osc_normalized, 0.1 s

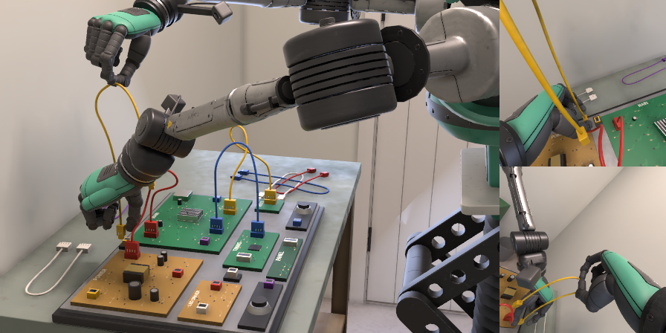R 578 210 283, 24 43 -87, 15 87 47, 0, tips 19 40 107, 22 52 109, 6 45 63, -10 43 56, -22 42 51. L 571 215 72, 5 -37 -93, -100 -8 -2, 11, tips 16 -28 125, 15 -65 126, 7 -43 74, -10 -40 66, -21 -39 60. Base. Camera 111 1153 514, 25 -91 -32, -97 -26 0

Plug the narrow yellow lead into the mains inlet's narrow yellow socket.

[0.000, 0.000, 0.000, 0.000, 0.000, 0.000, 1.00, 0.000, 0.000, 0.000, 0.000, 0.000, 0.000, 0.000, 0.000, 0.000, 0.000, 0.000, 0.000, 0.000, 0.000, 0.000, 0.000, 0.000, 0.000, 0.000, 0.000, 0.000, 0.79, -0.005, -0.012, -0.001, 0.000, 0.000, 0.000, 0.000, 0.000, 0.000, 0.000, 0.000, 0.000, 0.000, 0.000, 0.000, 0.000, 0.000, 0.000]
